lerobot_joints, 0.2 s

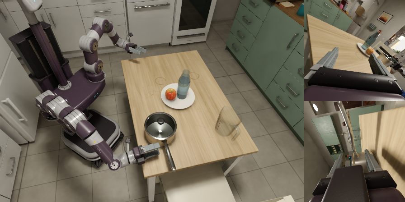R joints 7 66 2 62 -69 -66 134, 733 -83 81, 63 78 -1, 2 -3 -100, 62. L joints 99 4 57 90 -97 -89 -125, 232 526 105, 100 6 -8, 9 -89 44, 94. Torso joints 465. Camera 933 -468 1004, -33 54 -78, 85 53 1
{"right_j1.pos": 7.3, "right_j2.pos": 66.3, "right_j3.pos": 1.5, "right_j4.pos": 61.9, "right_j5.pos": -68.7, "right_j6.pos": -65.8, "right_j7.pos": 134.1, "right_grip.pos": 66, "left_j1.pos": 99.0, "left_j2.pos": 3.9, "left_j3.pos": 57.1, "left_j4.pos": 90.3, "left_j5.pos": -96.7, "left_j6.pos": -88.8, "left_j7.pos": -125.4, "left_grip.pos": 100, "t1.pos": 465.4}

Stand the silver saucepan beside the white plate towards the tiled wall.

{"right_j1.pos": 5.1, "right_j2.pos": 70.7, "right_j3.pos": -0.7, "right_j4.pos": 55.8, "right_j5.pos": -68.8, "right_j6.pos": -63.3, "right_j7.pos": 137.3, "right_grip.pos": 66, "left_j1.pos": 98.9, "left_j2.pos": 3.9, "left_j3.pos": 57.1, "left_j4.pos": 90.3, "left_j5.pos": -96.7, "left_j6.pos": -88.8, "left_j7.pos": -125.5, "left_grip.pos": 100, "t1.pos": 465.3}
